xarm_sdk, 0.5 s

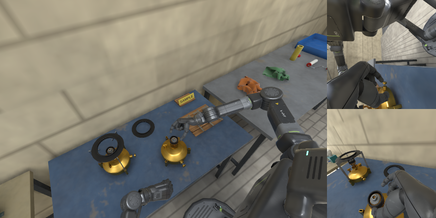R 489 -73 191, -5 74 -67, 100 6 -1, 39, tips 14 9 124, 14 84 126, 6 43 69, -10 41 60, -22 40 54. L 359 138 98, 38 -60 -70, 81 58 -6, 15, tips 15 -26 124, 15 -67 125, 6 -43 74, -10 -40 66, -21 -39 60. Base. Camera 161 281 939, 52 -43 -74, -68 -73 -5
right.set_servo_cartesian([488.8, -73.0, 190.7, -179.3, -48.2, 92.8])
right.set_gripper_position(349)
right.move_thumb(14.3, 9.3, 124.4)
right.move_index(14.5, 84.4, 125.6)
right.move_middle(6.4, 43.2, 68.8)
right.move_ring(-9.9, 41.1, 60.1)
right.move_little(-22.0, 40.5, 54.0)
left.set_servo_cartesian([358.6, 138.2, 97.7, -174.8, 45.0, 129.4])
left.set_gripper_position(130)
left.move_thumb(15.5, -25.6, 124.2)
left.move_index(15.2, -67.3, 125.2)
left.move_middle(6.1, -43.2, 74.1)
left.move_ring(-9.7, -40.2, 66.3)
left.move_little(-21.1, -38.7, 59.9)
base.move(0.0, 0.0, 0.0)

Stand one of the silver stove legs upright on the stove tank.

right.set_servo_cartesian([505.4, -185.4, 176.2, -174.2, -42.6, 63.3])
right.set_gripper_position(402)
right.move_thumb(15.3, 5.3, 124.4)
right.move_index(15.5, 88.4, 125.6)
right.move_middle(6.3, 43.2, 73.8)
right.move_ring(-9.9, 41.0, 65.6)
right.move_little(-20.5, 38.8, 58.8)
left.set_servo_cartesian([358.6, 137.8, 98.6, -175.1, 44.9, 129.2])
left.move_thumb(15.7, -26.2, 124.4)
left.move_index(15.1, -66.6, 125.1)
left.move_middle(6.1, -43.0, 73.9)
left.move_ring(-9.8, -40.7, 65.4)
left.move_little(-20.9, -38.6, 60.0)
base.move(0.1, 0.2, 0.0)
